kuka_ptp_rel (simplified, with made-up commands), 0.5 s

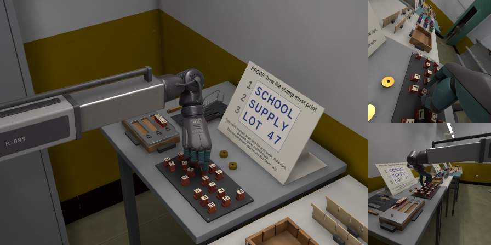R joints -10 85 221 -33 -100 113, 724 7 50, 1 1 -100, -26 -96 -1, 9, tips 15 28 122, 15 67 123, 6 36 87, -8 31 78, -18 32 70. Torso joints 693. Base. Camera 237 -1026 963, 32 76 -56, 91 -41 -4

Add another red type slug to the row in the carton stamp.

PTP_REL {A1 0.07, A2 -1.43, A3 2.6, A4 0.11, A5 1.23, A6 0.74}
GRIP(9.3)
